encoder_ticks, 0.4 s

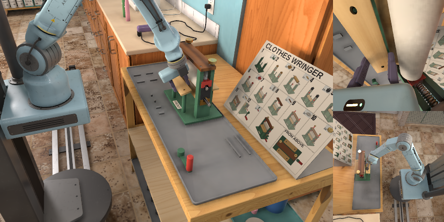R joints 31 33 15 119 -9 9 77, 549 -150 134, 39 -1 -92, 92 -3 39, 43. Torso joints 521. Base. Camera 176 -967 644, 28 76 -58, 94 -34 1
2401,2424,2216,3398,1940,2146,2919,43,521,0,0,2048

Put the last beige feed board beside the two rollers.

2401,2428,2216,3399,1942,2140,2920,35,521,0,0,2048
